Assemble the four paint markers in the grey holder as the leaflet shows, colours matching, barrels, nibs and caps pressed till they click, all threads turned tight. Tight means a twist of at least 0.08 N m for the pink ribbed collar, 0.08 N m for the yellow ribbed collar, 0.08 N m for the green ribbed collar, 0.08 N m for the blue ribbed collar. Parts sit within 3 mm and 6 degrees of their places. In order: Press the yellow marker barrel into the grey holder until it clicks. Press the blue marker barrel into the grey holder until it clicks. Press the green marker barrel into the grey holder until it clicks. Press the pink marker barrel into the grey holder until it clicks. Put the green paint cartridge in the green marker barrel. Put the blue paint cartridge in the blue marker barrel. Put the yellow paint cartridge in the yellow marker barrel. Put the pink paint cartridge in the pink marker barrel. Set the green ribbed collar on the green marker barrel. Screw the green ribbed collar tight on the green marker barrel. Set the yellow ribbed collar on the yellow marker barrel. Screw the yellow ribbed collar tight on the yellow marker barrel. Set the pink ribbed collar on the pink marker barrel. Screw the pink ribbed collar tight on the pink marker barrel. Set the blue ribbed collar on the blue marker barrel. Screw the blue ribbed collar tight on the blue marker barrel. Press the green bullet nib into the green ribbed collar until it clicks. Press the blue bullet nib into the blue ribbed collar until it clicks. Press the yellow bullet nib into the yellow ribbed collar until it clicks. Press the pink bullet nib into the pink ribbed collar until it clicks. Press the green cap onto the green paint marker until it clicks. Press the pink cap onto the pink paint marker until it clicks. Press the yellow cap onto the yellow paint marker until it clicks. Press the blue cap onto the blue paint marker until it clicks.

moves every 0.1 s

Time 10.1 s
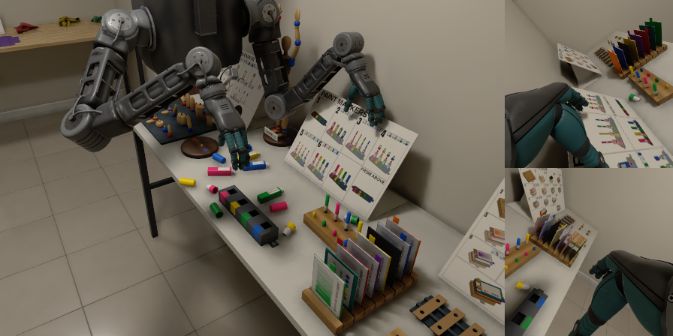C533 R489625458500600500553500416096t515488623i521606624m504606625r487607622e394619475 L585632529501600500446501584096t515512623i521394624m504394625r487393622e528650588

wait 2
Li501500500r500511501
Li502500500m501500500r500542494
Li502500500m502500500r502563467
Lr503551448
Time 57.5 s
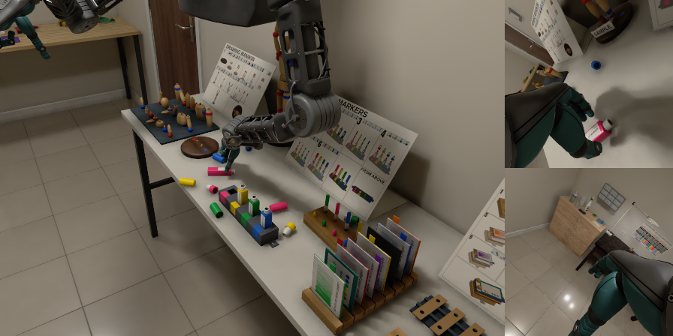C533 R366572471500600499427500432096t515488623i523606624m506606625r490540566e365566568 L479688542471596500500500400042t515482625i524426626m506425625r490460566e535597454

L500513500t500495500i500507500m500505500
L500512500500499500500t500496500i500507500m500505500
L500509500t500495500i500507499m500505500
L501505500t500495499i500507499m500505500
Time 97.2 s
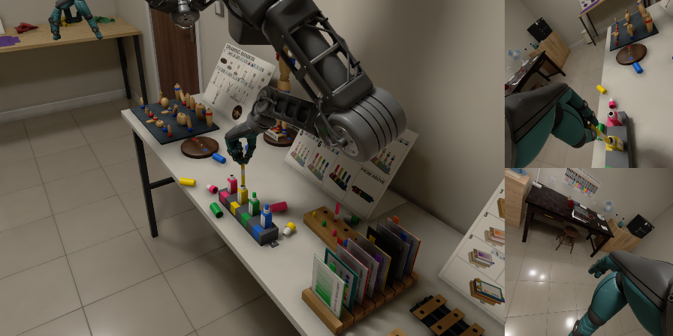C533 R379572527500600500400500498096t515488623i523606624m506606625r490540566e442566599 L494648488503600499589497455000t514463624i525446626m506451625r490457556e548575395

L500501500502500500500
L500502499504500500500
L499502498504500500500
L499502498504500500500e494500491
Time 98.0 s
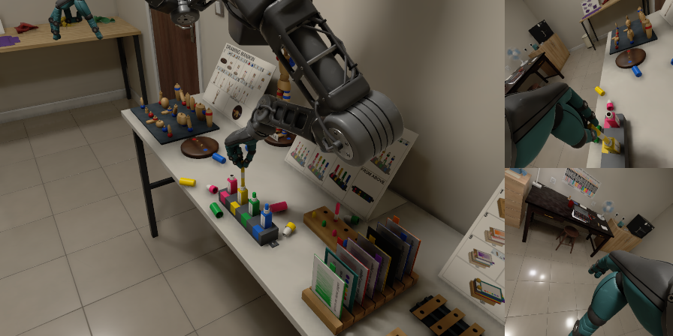C533 R379572527500600500400500498096t515488623i523606624m506606625r490540566e442566599 L494651488503600506589500455000t514463624i525446626m506451625r490457556e545575392

L500508499
L500507500
hold
hold
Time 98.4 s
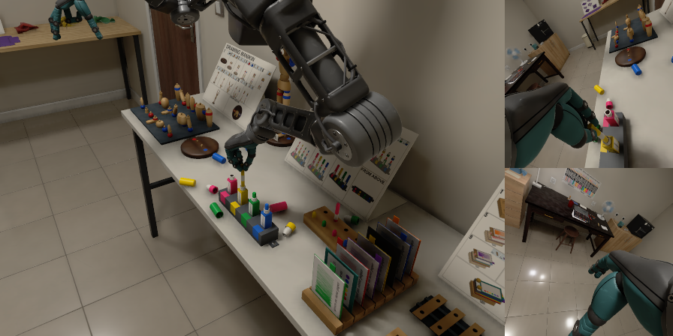C533 R379572527500600500400500498096t515488623i523606624m506606625r490540566e442566599 L493654488503600506589500455000t514463624i525446626m506451625r490457556e545575393

hold
L500504500500500501500
L501509499501500501500
L501515499501500501500
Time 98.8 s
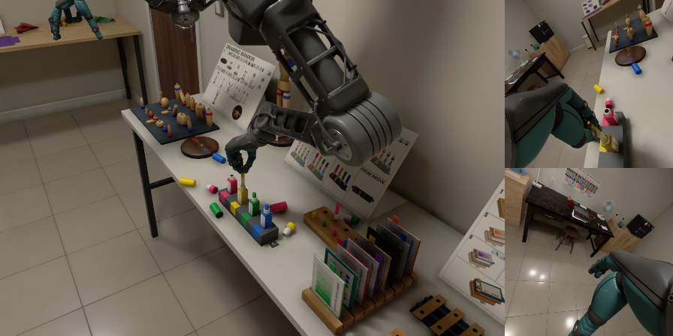C533 R379572527500600500400500498096t515488623i523606624m506606625r490540566e442566599 L494656487502600507589501455000t514463624i525446626m506451625r490457556e545576393

L500519500
L500520501
L500519500
L500516500
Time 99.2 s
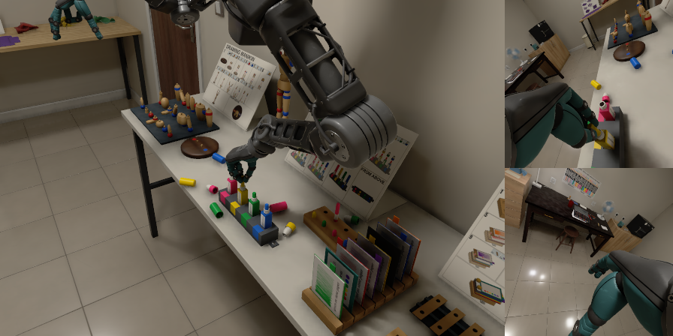C533 R379572527500600500400500498096t515488623i523606624m506606625r490540566e442566599 L494665487502600507589502455000t514463624i525446626m506451625r490457556e545578395

L500513500
L500508500
L500505500
hold
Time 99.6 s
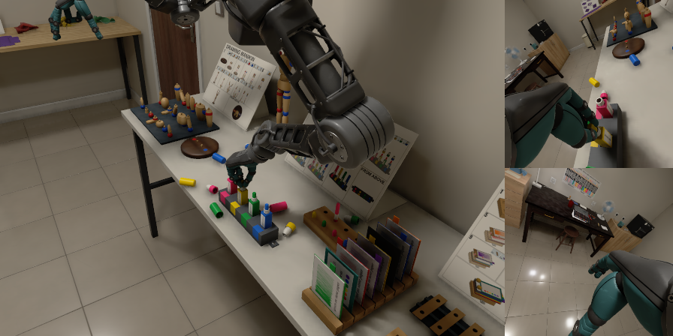C533 R379572527500600500400500498096t515488623i523606624m506606625r490540566e442566599 L494668488502600507589502455000t514463624i525446626m506451625r490457556e544579397

hold
hold
Lt503495499i498506498
Lt501498499i499502499
Lt500501500i500499500m500499500
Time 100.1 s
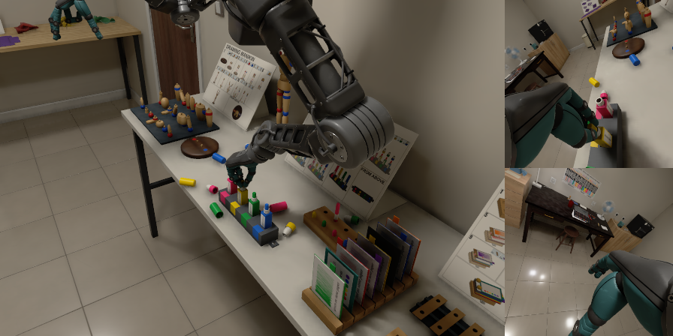C533 R379572527500600500400500498096t515488623i523606624m506606625r490540566e442566599 L494668488502600507589502455000t515463624i525445626m506451625r490457556e544579397

L500499500t500503500i500497500m500496500
L500494500t500505500i500496500m500494500
L500486500t500516500i499482498m500481500r500502504
L502478500500502500500t500513500i499483499m500479500r500503506
